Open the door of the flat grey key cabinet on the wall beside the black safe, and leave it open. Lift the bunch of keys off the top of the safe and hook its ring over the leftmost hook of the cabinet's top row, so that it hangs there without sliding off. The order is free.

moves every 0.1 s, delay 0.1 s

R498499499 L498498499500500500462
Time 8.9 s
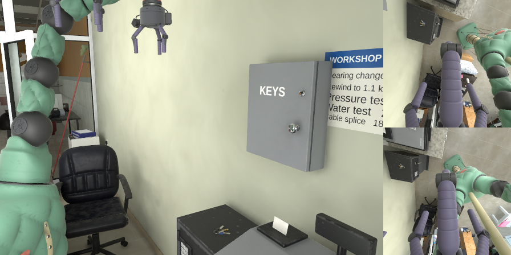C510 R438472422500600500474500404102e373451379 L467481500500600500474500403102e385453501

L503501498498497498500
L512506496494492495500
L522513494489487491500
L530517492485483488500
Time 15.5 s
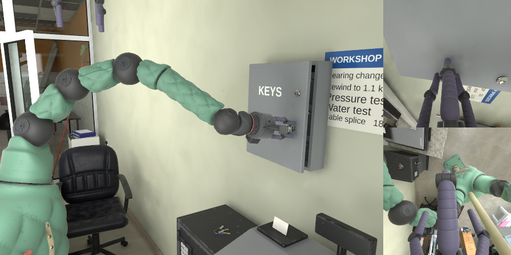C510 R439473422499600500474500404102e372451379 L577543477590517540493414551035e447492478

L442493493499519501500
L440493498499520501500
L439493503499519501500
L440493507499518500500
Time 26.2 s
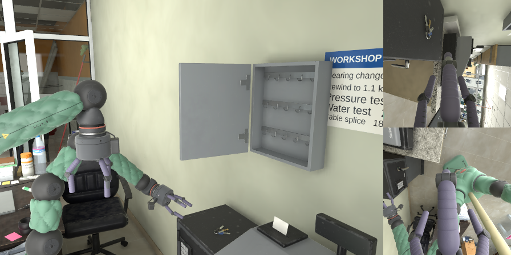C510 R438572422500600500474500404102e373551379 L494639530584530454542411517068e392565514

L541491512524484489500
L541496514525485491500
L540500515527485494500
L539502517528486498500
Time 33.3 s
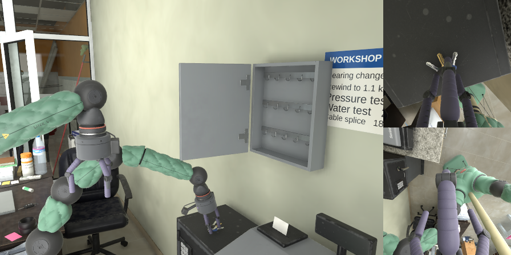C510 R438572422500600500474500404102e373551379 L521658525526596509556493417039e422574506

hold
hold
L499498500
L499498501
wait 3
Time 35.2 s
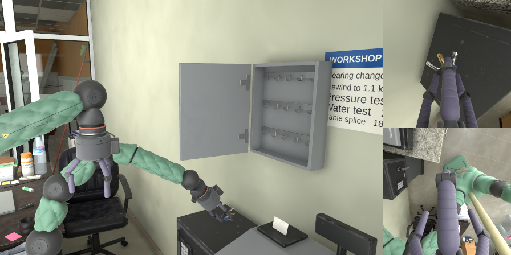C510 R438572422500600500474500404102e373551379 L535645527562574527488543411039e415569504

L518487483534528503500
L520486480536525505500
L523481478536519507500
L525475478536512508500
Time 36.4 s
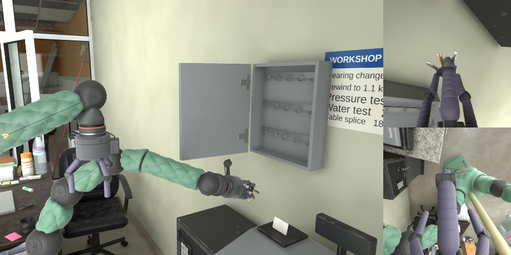C510 R438572422500600500474500404102e372551379 L556608514568533565440577523039e429573489

L505429505532501513500
L505432506531501514500
L505441506528501512500
L505453506523500510500
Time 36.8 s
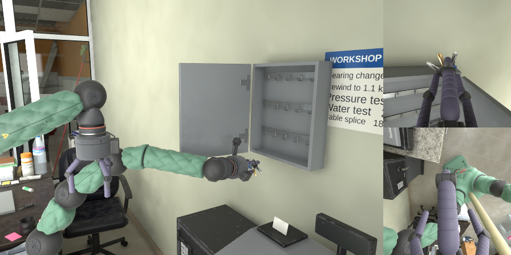C510 R438572422500600500474500404102e372551379 L558584516566516574431552550039e432573486

L503471504514500506500
hold
hold
L498497499
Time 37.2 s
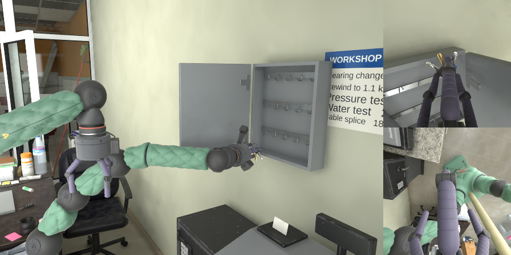C510 R438572422500600500474500404102e373551379 L560572518564507576427534559039e434574485

hold
hold
R499497499 L498496499
R499493499e502494501 L498492499e502494500
R498487499e501488500 L498486499e502489500
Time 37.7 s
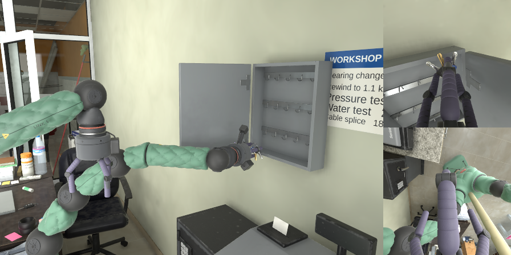C510 R438572422500600500474500404102e373551379 L560571518565507576427534559039e434574485

R498481499e501482500 L498480499e502483500
R498477500e502481502 L498476499e502482499
R498472500e504479503 L499471499e503480499
R498473499e503479503 L498472499e502480499
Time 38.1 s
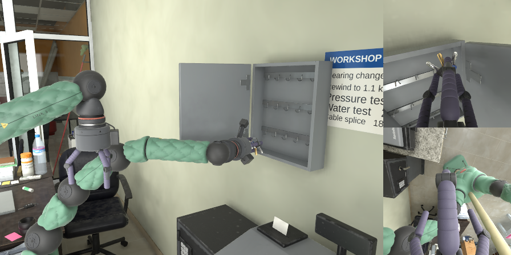C510 R438566422500600500474500404102e373546380 L560565518565507576427534559039e434568485

R498475499e502479501 L498474499e502481499
R499477499e502480501 L498476499e502481499
R499477499e502479501 L498476499e502481499
R498478499e501479501 L498477499e502480499
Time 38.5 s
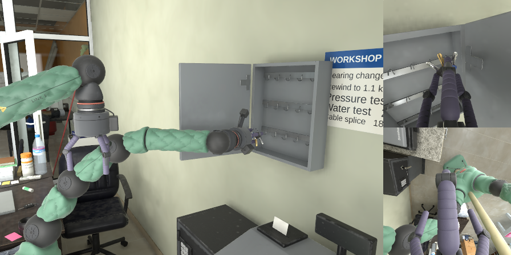C510 R438557422500600500474500404102e373538380 L560556518565507576427534559039e434561484

R498475499e501477501 L499474499e502478499
R498473499e502474501 L498471499e502475500
R498473499e502474500 L498472499e502476500
R499477499e501477500 L499477499e502479500
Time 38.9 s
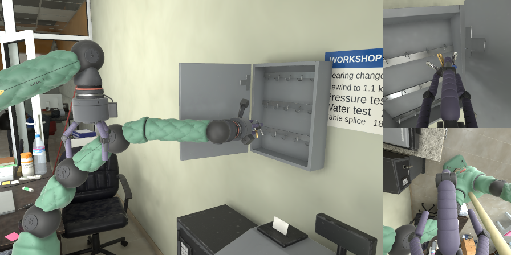C510 R438548422500600500474500404102e373530380 L560547518565507576427534559039e434552484

R499478499e502479501 L499477499501500500500e502480499
R498475499e502477501 L498474499e502478499
R498472499e502475501 L497471499e502476499
R498471499e502474501 L497470499e502475499
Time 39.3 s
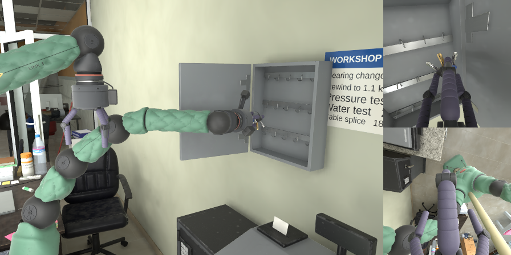C510 R438540422500600500474500404102e373521380 L560539518565506576427533559039e434544484

R498471500e502473501 L498471499e503475499
R498472499e502473501 L499471499e503475499
R498472499e502473500 L499471499e503475499
R498473499e502474501 L498471499e502475499
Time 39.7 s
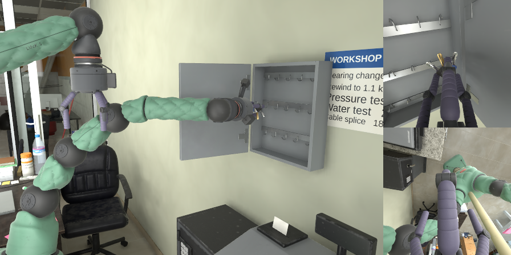C510 R438530422500600500474500404102e373512380 L560529518565506576427533559039e434534484

R498473499e502474500 L498472499e502475500
R498474499e502476501 L498473499e502477499
R498473499e502475501 L498473499e502477499
R498472499e502474501 L498471499e502476499
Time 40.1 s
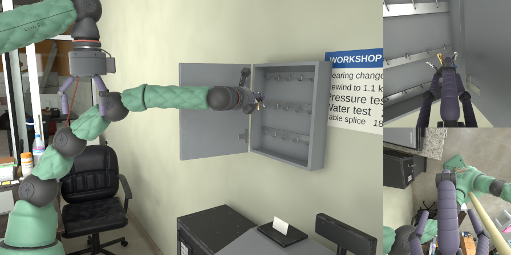C510 R438521422500600500474500404102e373502380 L560520518565507576427533559039e434525485

R498472499e502473500 L497470499e502475500
R498475499e502476500 L498473499e502477499
R499475499e502477501 L498475499e503478499
R499476499e501476500 L498476499e502477499
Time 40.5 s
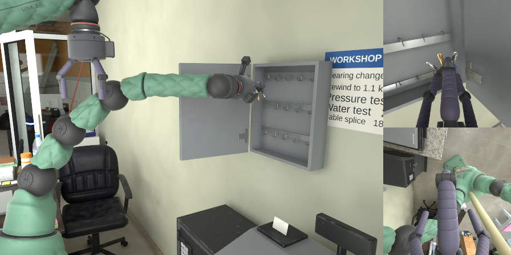C510 R438512422500600500474500404102e373493380 L560511518565507576427533559039e434515485

R498479498e499474498 L497478499e502476500
R497485499e499480498 L497483499e502481501
R497490499e500489499 L498489499
hold
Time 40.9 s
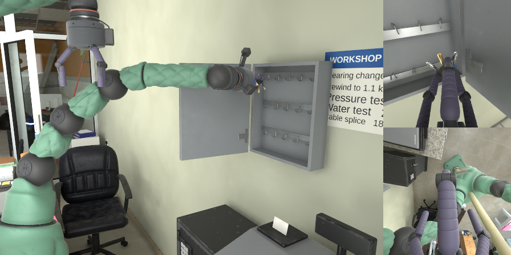C510 R438506422500600500474500404102e372484379 L560504518565506576427533559039e434507485

R499497499
hold
hold
hold
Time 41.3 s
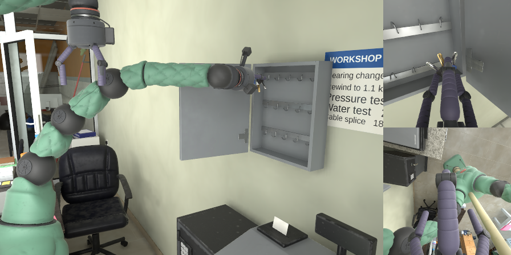C510 R438505422500600500474500404102e372483379 L560504518565506576427533559039e434506485

hold
L505500510
L512502520499500500500
L519503529
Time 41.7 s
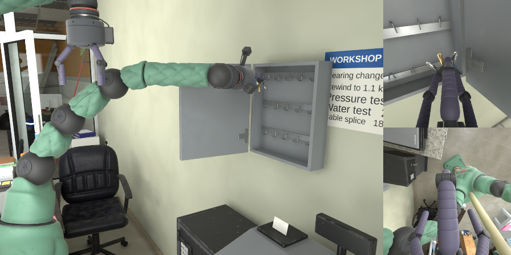C510 R438505422500600500474500404102e372483379 L561504519565507576427533559039e434506485

L522503529
L518501522
L512499512
L505497504
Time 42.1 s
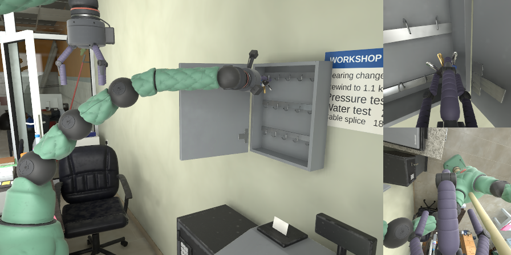C510 R438505422500600500474500404102e372483379 L569506529564508576426534559039e442513486

L503498501
L503501502
L504504503
L503506502
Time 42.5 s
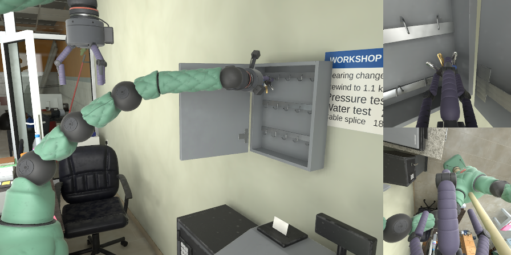C510 R438505422500600500474500404102e372483379 L571507531565507576427534559039e445516486

L501506501
L499503500
hold
hold
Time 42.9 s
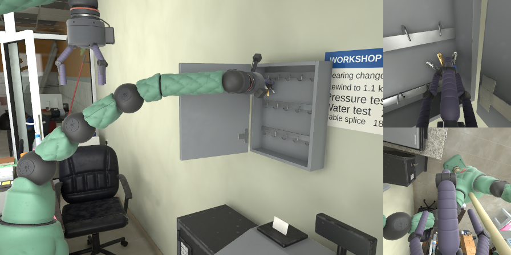C510 R438505422500600500474500404102e372483379 L572509531565507576427534559039e446518486

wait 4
L497499498
hold
hold
hold
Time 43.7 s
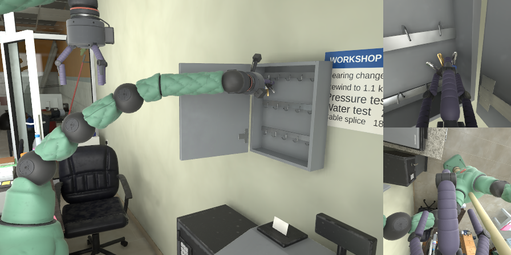C510 R438505422500600500474500404102e372483379 L572509531565507576427534559039e446518486

L497499499499500500515
hold
hold
L498499499500500500500
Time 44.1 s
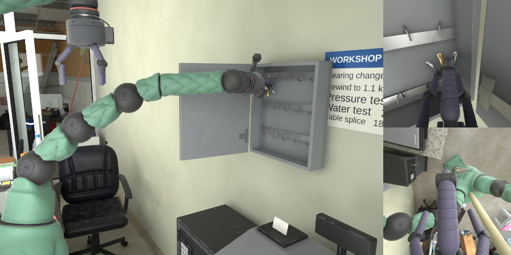C510 R438505422500600500474500404102e372483379 L572509531565507576427534559043e446517486

hold
hold
L496497497
L490496491
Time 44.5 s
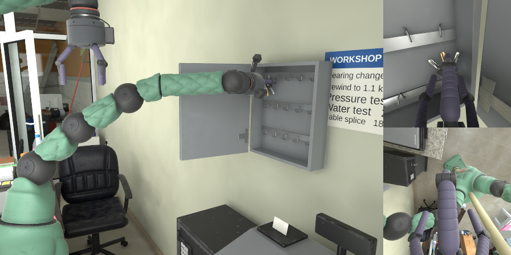C510 R438505422500600500474500404102e372483379 L572510531565508576427534559054e446518486

L483496483
L473494471
L465494461
L459493454
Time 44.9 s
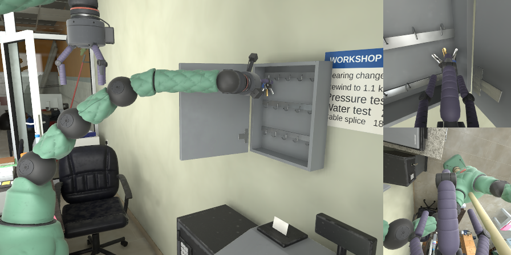C510 R438505422500600500474500404102e372483379 L566509524565507576427534559055e441512486

L458494452
L461494456
L468495463
L479496477
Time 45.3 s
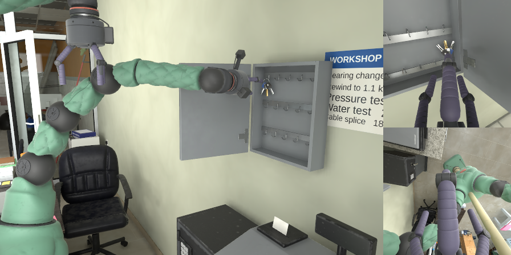C510 R438505422500600500474500404102e372483379 L553507509565507576427534560054e429502484

L490497489
hold
hold
hold
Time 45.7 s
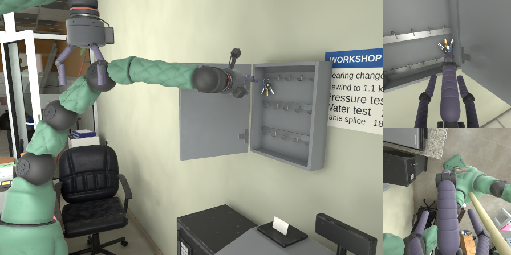C510 R438505422500600500474500404102e373483379 L549507505565507576427534559054e425500483

hold
hold
hold
L498497498
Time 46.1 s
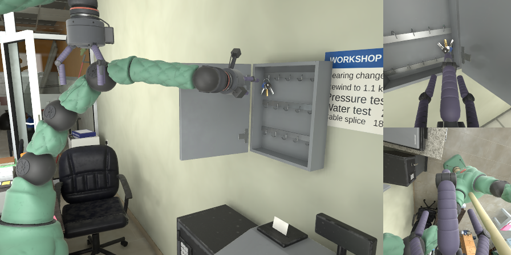C510 R438505422500600500474500404102e372483379 L549507505565507576427534559054e426500483

hold
hold
hold
hold
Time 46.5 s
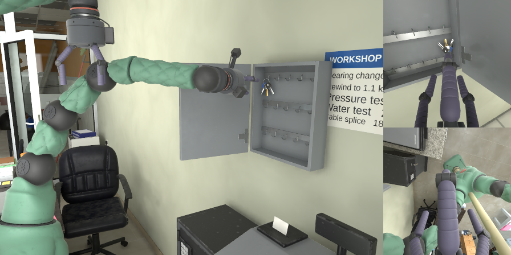C510 R438505422500600500474500404102e372483379 L549507504565507576427534559054e426500483

hold
hold
hold
hold
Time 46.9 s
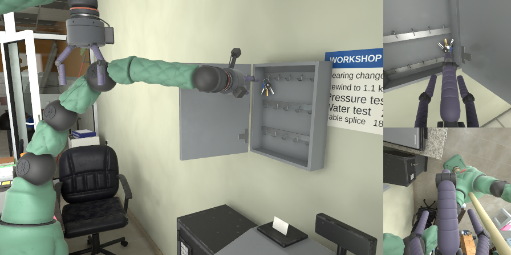C510 R438505422500600500474500404102e372483379 L549507504565507576427534559054e426500483

done
